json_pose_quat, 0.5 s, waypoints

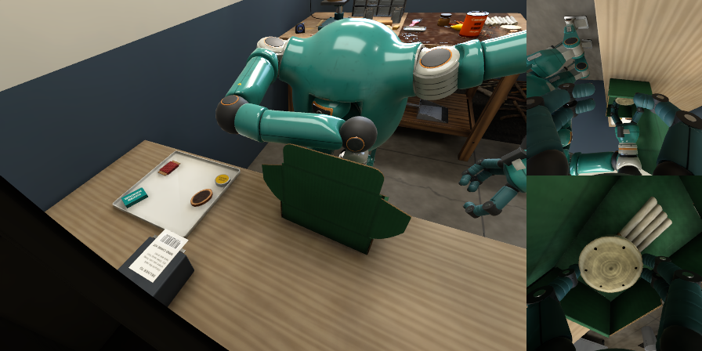R 413 112 45, -1 -1 -100, -75 -66 1, 83, tips 0 -56 145, 12 45 146, -12 45 147. L 363 347 143, -1 -50 -86, 100 -1 0, 49, tips 0 34 130, 12 -32 130, -12 -32 130. Base. Camera 871 164 576, -63 -39 -67, -46 88 -8
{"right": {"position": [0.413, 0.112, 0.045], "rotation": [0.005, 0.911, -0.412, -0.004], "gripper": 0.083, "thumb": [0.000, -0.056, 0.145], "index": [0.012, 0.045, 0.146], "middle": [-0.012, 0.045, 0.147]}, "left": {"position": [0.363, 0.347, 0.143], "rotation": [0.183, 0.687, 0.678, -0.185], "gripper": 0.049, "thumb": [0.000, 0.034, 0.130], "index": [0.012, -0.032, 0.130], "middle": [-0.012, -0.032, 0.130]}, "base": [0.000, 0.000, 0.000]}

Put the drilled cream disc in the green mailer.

{"right": {"position": [0.413, 0.112, 0.029], "rotation": [0.001, 0.909, -0.416, -0.003], "gripper": 0.069, "thumb": [0.000, -0.041, 0.146], "index": [0.012, 0.034, 0.146], "middle": [-0.012, 0.033, 0.146]}, "left": {"thumb": [0.000, 0.033, 0.130]}}
